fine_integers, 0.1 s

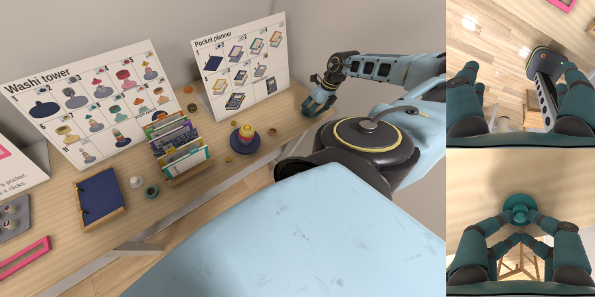R 248 -658 21, 0 0 -100, -38 -93 0, 15, tips 19 -16 130, 19 15 130, -19 5 127, -19 -6 127. L 267 432 249, -1 1 -100, 34 -94 -1, 112, tips 19 66 131, 19 -66 131, -19 -66 131, -19 66 131. Base. Head -40 59. Camera 103 -44 556, 40 -33 -85, -64 -77 0
24754,-65770,2086,30820,-6034,66,1501,1853,-1591,12990,1857,1530,13031,-1857,529,12650,-1857,-589,12673,26695,43199,24910,-30882,-5434,71,11170,1856,6610,13104,1857,-6609,13104,-1857,-6609,13104,-1857,6613,13102,0,0,0,-6985,10244

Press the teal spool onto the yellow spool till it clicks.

25097,-64240,4811,30919,-5774,-68,37,1853,-166,12430,1857,-770,11930,-1857,-679,12009,-1857,652,12020,26706,43175,24923,-30881,-5434,71,11170,1856,6610,13104,1857,-6609,13104,-1857,-6609,13104,-1857,6613,13101,-12,-17,-2,-6977,10244
